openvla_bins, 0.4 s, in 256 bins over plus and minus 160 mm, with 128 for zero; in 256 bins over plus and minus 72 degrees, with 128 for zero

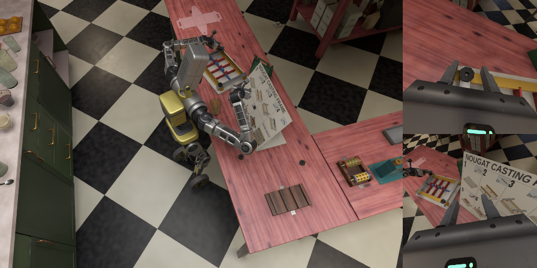R 267 -280 1579, 38 -37 85, 90 37 -25, 52. L 165 -742 2154, 71 -4 71, 49 75 -44, 52. Base. Camera 2547, -3 -49 -87

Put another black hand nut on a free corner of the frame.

173 170 92 122 128 133 127 122 121 60 128 130 130 120 128 128 128
